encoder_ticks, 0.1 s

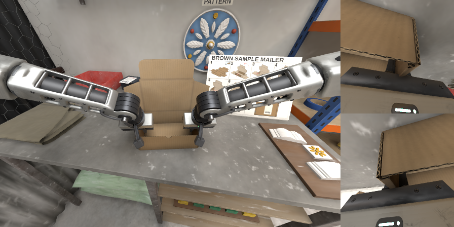R joints 113 28 -123 113 -110 59 -92, 479 -100 23, 46 2 -89, -5 100 0, 9. L joints 113 31 -124 115 -110 61 -86, 471 119 22, 46 2 -89, -6 100 0, 10. Torso joints 307. Base. Head 0 37. Camera 124 0 375, 80 0 -60, 0 -100 0
3329,2371,646,3330,801,2714,1005,9,3333,2399,641,3359,791,2744,1070,10,307,0,0,2048,2049,2471

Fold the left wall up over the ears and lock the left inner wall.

3330,2370,645,3329,797,2713,1004,7,3312,2392,626,3358,749,2732,1095,9,306,0,0,2048,2049,2472
